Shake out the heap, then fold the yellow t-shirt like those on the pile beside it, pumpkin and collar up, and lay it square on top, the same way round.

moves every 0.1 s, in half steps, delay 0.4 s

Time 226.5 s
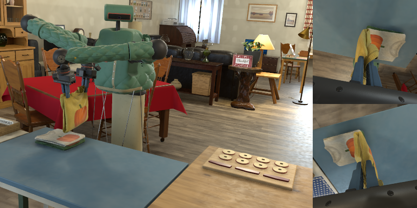C515 R403609714493599486590500456007e305519788 L387609680507599515410500544008e504540711

hold
hold
hold
hold
hold
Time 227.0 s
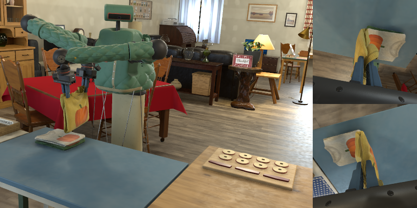C515 R403609714493599486590500456007e305519788 L387609680507599515410500544008e504540711

hold
hold
hold
hold
hold
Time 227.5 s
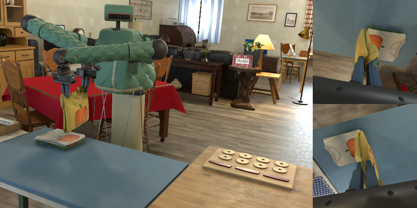C515 R403609714493599486590500456007e305519788 L387609680507599515410500544008e504540711

hold
hold
hold
hold
hold
hold
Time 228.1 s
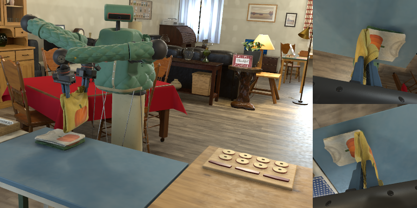C515 R403609714493599486590500456007e305519788 L387609680507599515410500544008e504540711

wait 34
R499502504 L498500503
R499508504 L497506505
R501520503499500497500 L493514507498500499500
R501528503 L490522508497500498500
R499536502499500497500 L488528507
R501538503499500497500 L488530507497502498500
R501540503501500496500e502536487 L488532507495502497500
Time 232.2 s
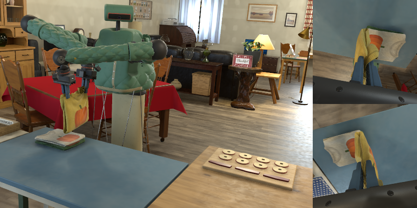C515 R403611714494599486590499456007e304521787 L387611681507599514410500544008e503541711

R502536504e501534488 L489530509
R499532504498500496500e497538491 L489528509495500497500
R499530504497500493500e492538494 L490526508496500495500
R497526505497500493500e489532498 L490524508496500495500
R497524505497500493500e489532498 L491522506496500495500
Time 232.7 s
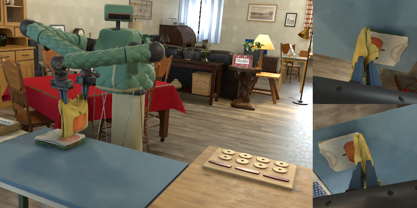C515 R404621713497599486590497456007e304527785 L384620682509599511410503544008e500544710

R497522505496500495500e491538496 L494520506496500495500
R497516505496502495500e488530499 L494516506498500496500
R497510505 L495510504498500496500
R498504503499500497500 L497506505
hold
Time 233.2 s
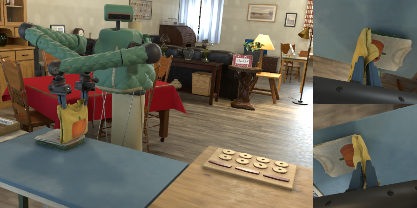C515 R403629714501599484590492457007e301532786 L382627683514599508410509544008e495545709

hold
hold
L499496502
hold
R498496503
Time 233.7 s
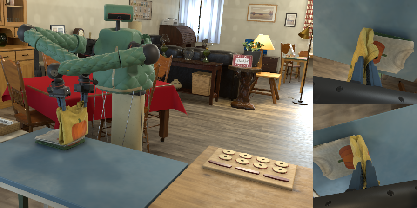C515 R403631714503599483589490457007e300534786 L382629683515599508410510543008e494546709

L496496502
R498496503
hold
L501496503
hold
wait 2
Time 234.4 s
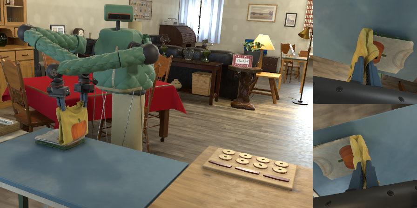C515 R402631714503599483589490457007e299534786 L381629683515599508411510543008e493546709

R497496505498500499500 L497496505499500497500
R493498507498500496500 L493498507e471504497
R485500512497500493500 L486500510497502493500e461500498
R479504517497500491500 L481502514494502491500
R472506520493502488500 L474506517493500488500
R469508521494502487500 L472508517494500487500
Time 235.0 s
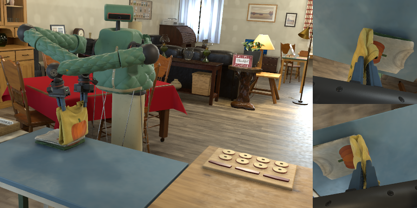C515 R402631714504598482589489457007e298534787 L381629683516598508411511543008e492546709

R469510521494500487500 L472510517494500487500
R469512518494500487500 L473512518493500486500
R469514518493500486500e452534535 L473514518493500486500
R468514519493500486500 L471516519493500486500
R467516521493500486500 L469516518493500486500e425512505
